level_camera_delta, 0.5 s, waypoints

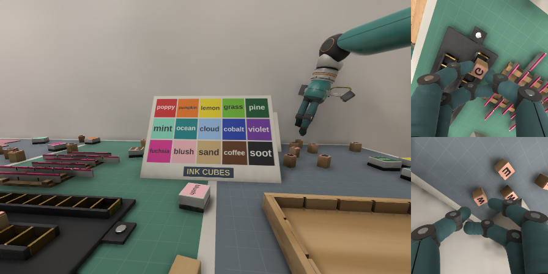R 305 67 471, -23 97 8, -69 -11 -72, 7, tips 0 -21 145, 12 20 146, -12 -13 126. L -322 64 179, 0 100 -5, -38 5 92, 0, tips 0 14 145, 12 -15 147, -12 11 127. Base. Camera 125, 0 19 98, 100 0 0

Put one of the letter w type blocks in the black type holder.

R494526502500501501499t500500500i500501500m500500501 L500524500500500500501t500491496i500509497m500502499 B499500500
